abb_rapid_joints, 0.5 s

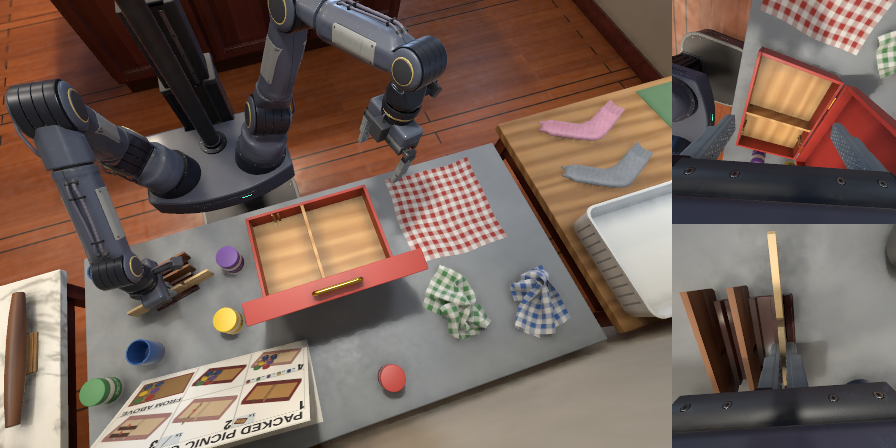R joints -45 36 -49 103 9 52 73, 447 -175 849, 0 0 -100, 97 23 0, 5. L joints -1 5 -22 67 -5 102 -98, 380 405 1112, 6 -20 -98, 96 26 0, 110. Torso joints 408. Base. Camera 745 204 1730, -37 10 -93, 30 95 -2
T_ROB_R: MoveAbsJ [-45.3,36.1,-49.4,103.3,8.5,52.4,73.0], vmax, fine, tool0;
T_ROB_R: g_MoveTo 4.8;
T_ROB_L: MoveAbsJ [-0.5,4.7,-22.0,67.3,-4.9,101.9,-98.0], vmax, fine, tool0;
T_ROB_L: g_MoveTo 110.0;
Set_torso [407.6];
Set_base [0.0,0.0,0.0];

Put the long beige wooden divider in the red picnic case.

T_ROB_R: MoveAbsJ [-47.3,34.1,-50.6,101.8,7.1,56.0,74.2], vmax, fine, tool0;
T_ROB_R: g_MoveTo 0.0;
Set_base [0.1,-0.1,0.0];
